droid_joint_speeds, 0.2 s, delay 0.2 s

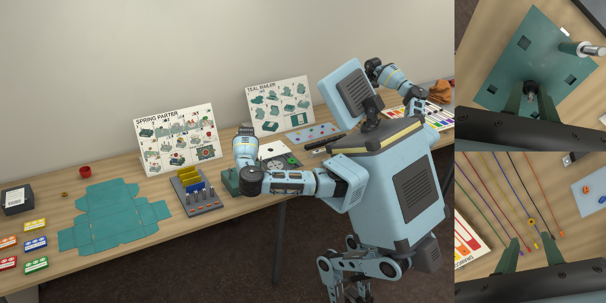R joints 139 65 -92 65 -89 105 -151, 533 -571 979, 0 0 -100, 48 88 0, 40. L joints 125 59 -89 100 92 -94 -37, 521 346 884, -1 1 -100, 98 20 -1, 26. Torso joints 330. Base. Camera -564 1241 2002, 66 -48 -58, -59 -80 -1

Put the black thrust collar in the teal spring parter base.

[0.00, 0.00, 0.00, 0.00, 0.00, 0.00, 0.00, 0.64, -0.04, 0.00, -0.01, 0.01, -0.03, 0.04, 0.00, 0.87, 0.000, 0.000, 0.000, 0.00]
